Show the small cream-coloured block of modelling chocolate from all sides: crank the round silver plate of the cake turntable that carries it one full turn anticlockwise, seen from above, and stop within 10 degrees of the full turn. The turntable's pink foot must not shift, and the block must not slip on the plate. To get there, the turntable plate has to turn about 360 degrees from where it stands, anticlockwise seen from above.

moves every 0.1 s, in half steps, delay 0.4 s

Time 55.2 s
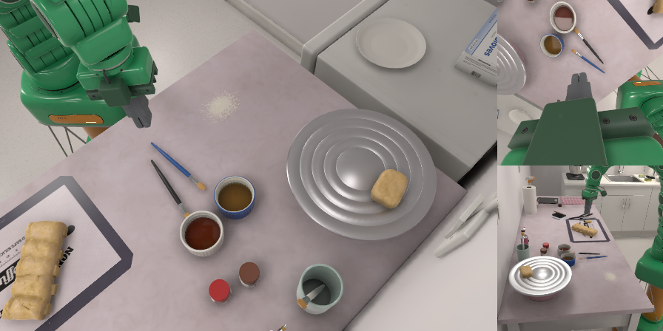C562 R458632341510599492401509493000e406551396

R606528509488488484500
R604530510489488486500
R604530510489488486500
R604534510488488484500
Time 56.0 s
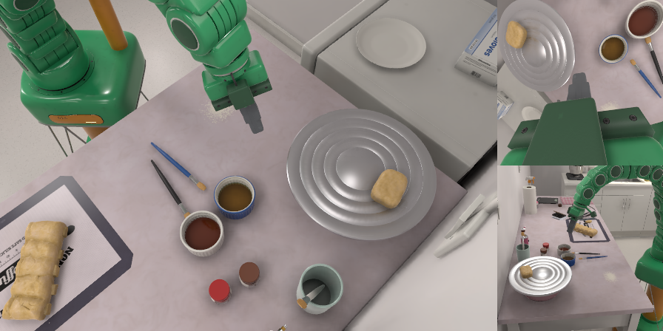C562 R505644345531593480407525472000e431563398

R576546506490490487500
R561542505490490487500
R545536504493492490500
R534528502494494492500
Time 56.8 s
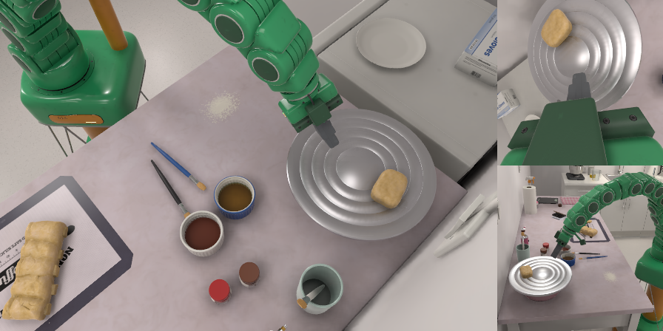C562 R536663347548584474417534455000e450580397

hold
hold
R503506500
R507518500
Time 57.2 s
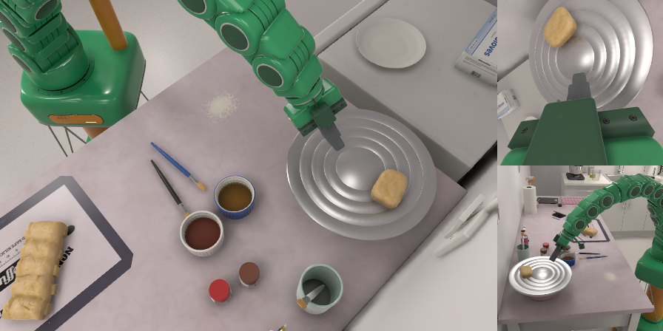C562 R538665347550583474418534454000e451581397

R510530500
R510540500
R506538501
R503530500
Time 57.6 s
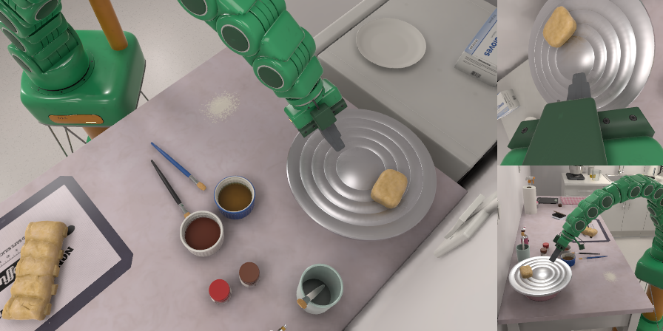C562 R539667347549583474418534454000e452582397

R503520500
R500514500
R500510500
hold
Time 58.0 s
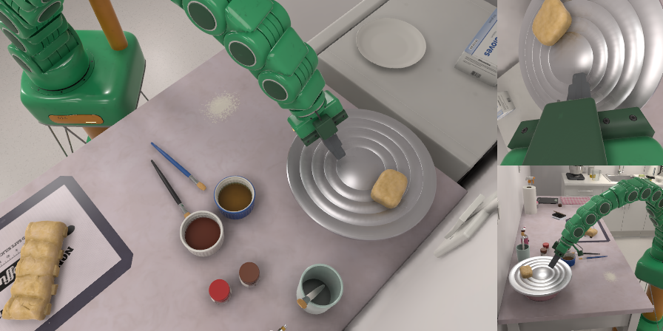C562 R540675347549583474418534454000e455587396

hold
R498504497
R496504491
R493504483
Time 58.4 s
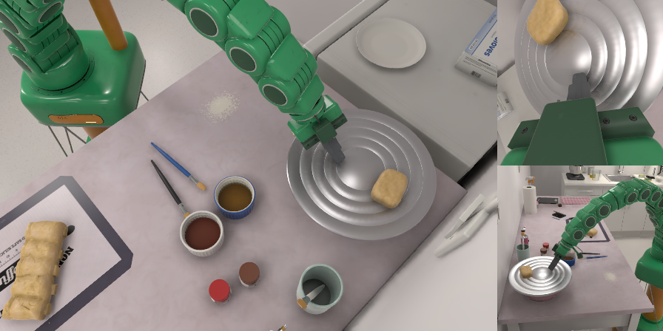C562 R541677347550583474418535454000e456588396

R492504476
R493504468
R496504461
R503506453
R511506447
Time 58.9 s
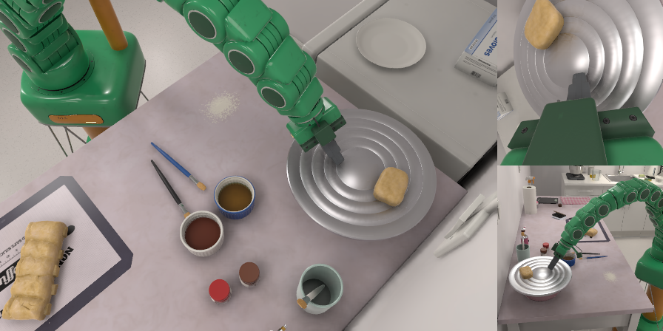C562 R539676345550583474418535454000e455588393

R522506449
R530504453
R536504461
R542504466
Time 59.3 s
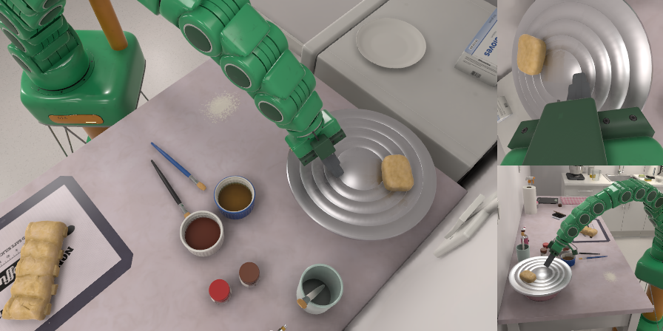C562 R539677336550583474418535454000e455591385

R549506476
R553504484
R554506495
R554504505
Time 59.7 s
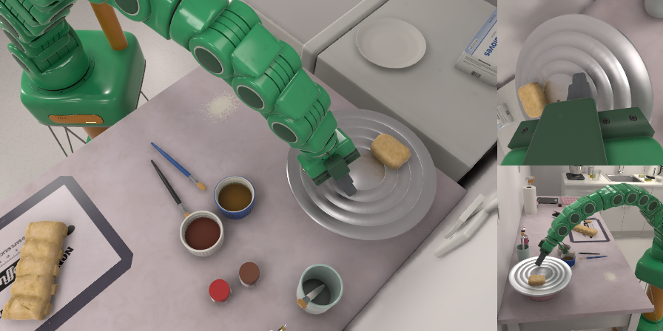C562 R546677327549583474418535454000e460597378

R553504515
R548506524e535528514
R543504535
R536506543
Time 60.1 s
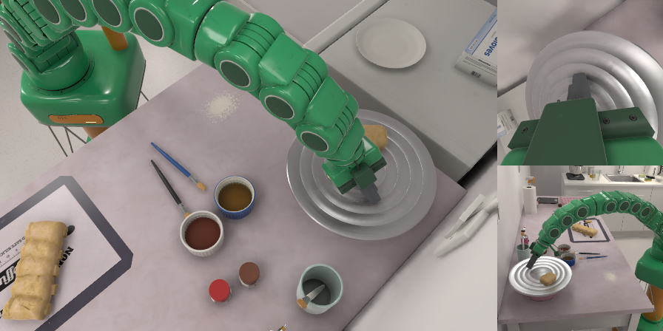C562 R558676325549583474418534454000e468606375

R527506547
R518504551
R508504554
R499504556
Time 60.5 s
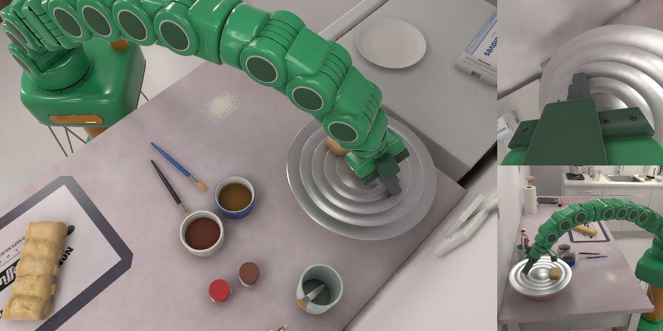C562 R568676331549583474418534454000e474610379

R486506555
R478504551
R468504544
R459504538
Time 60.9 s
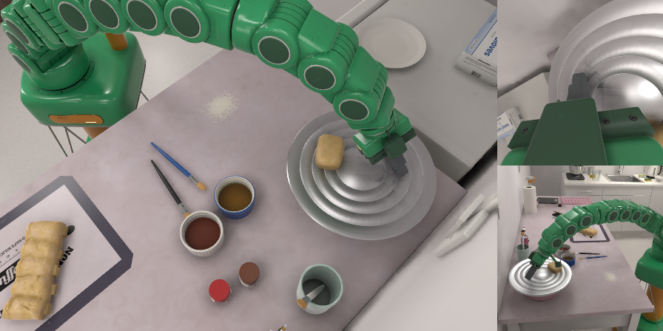C562 R571677342550582474418535454000e475607387

R451504528
R447506519
R444504509
R447506499
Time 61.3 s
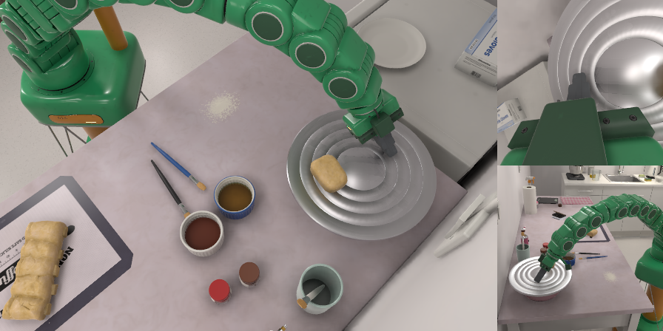C562 R565677352550582474419535454000e471599396

R448504486
R449504478
R460504472
R467506472
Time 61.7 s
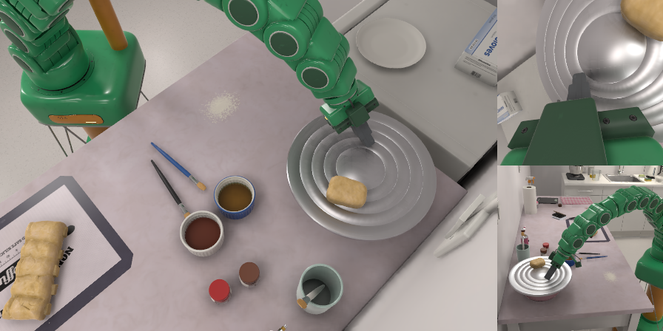C562 R554677356550582474419535454000e463592401

R475506473
R482506476
R489504481
R493504488
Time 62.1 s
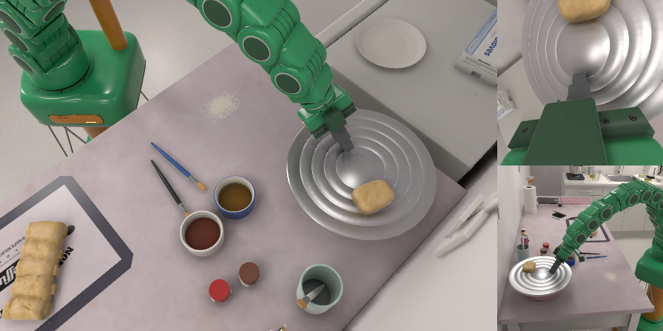C562 R544676352550582474418535454000e457588397

R498500494
R499492498
R499478498
R499466498
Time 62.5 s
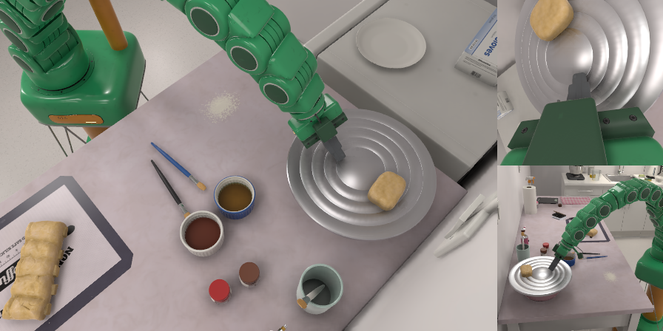C562 R540677348550583474418535454000e455588394

R500462500
R502466499
R502480499
hold
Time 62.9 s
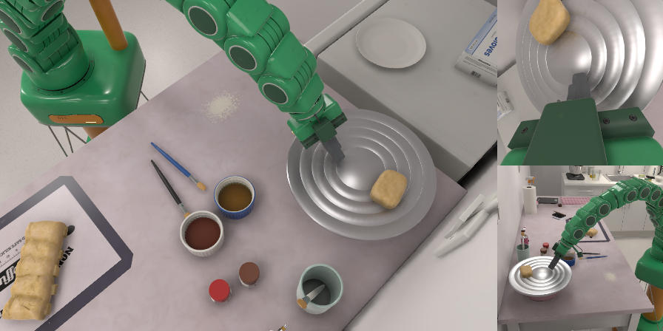C562 R540674347550583474418534454000e454585395

R498498501
hold
hold
hold
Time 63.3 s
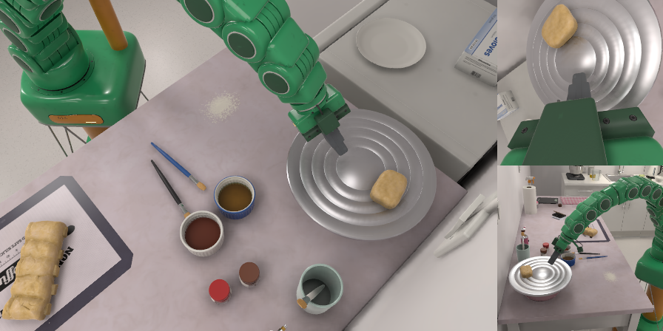C562 R540668347550583474418534454000e453583395

R498478501500500500540
R492454503500500500540
R480434510500500500540
R469428515500500500540
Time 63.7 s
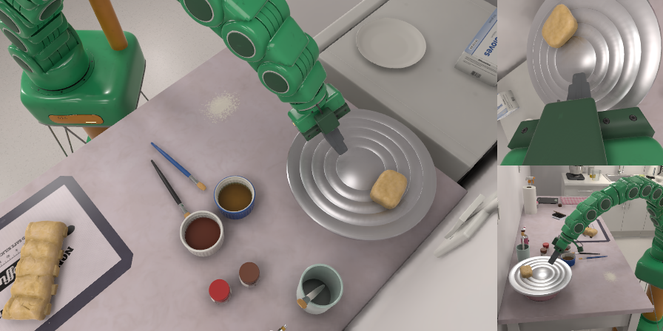C562 R540668347550583474418534454000e453583395

R455434523500500500540
R444444529500500500540
R443460530501500502534
R449474528
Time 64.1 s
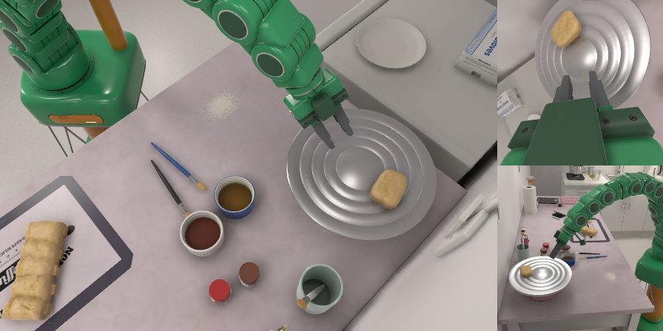C562 R536655349550583474418535454045e447575399

R459480522
R471492514
R485498506
hold
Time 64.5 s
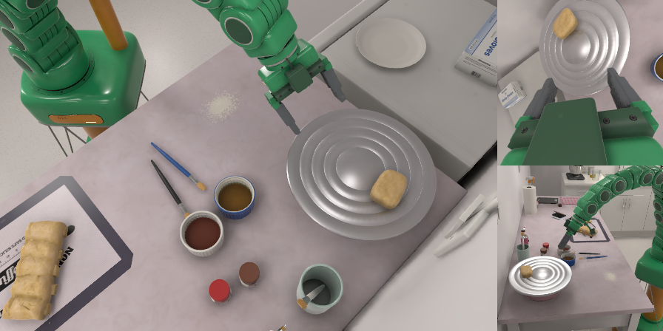C562 R524645355550582474419535454094e435566406

R498498501
hold
R500498500
hold
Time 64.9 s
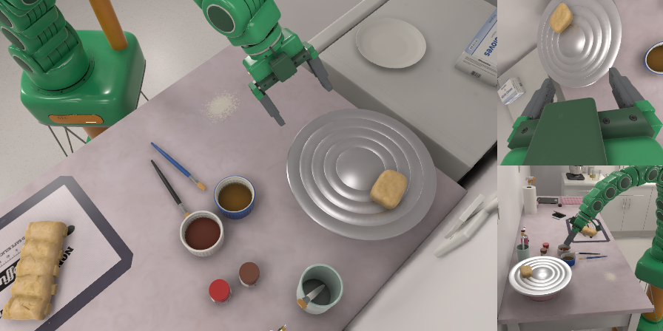C562 R520644357550583474418535454094e432564408

hold
R500498500
hold
hold
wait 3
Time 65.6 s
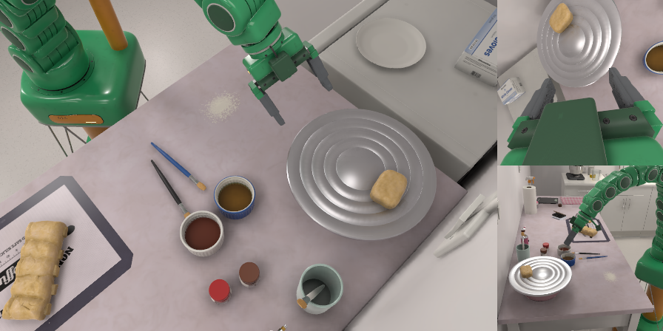C562 R520644357549583474418534454094e432564408

hold
hold
hold
hold
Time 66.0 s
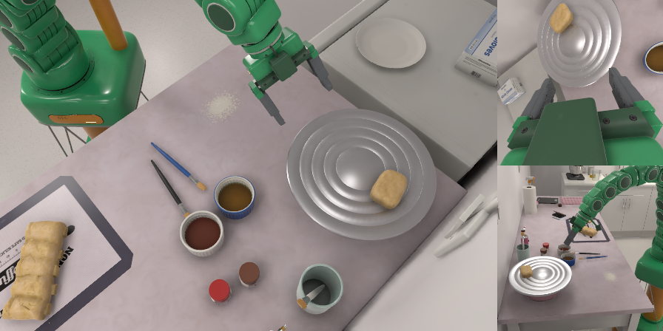C562 R520644357549583474418534454094e432564408

hold
hold
hold
hold
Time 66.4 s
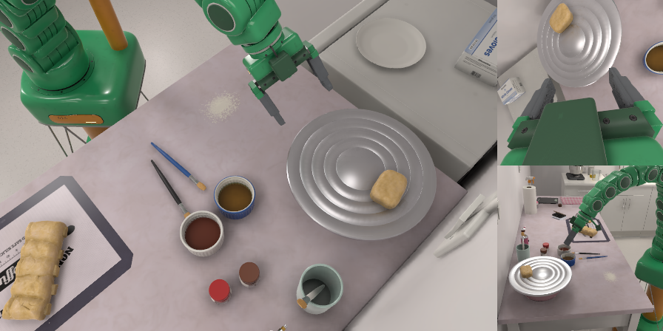C562 R520644357549583474418534454094e432564408

done
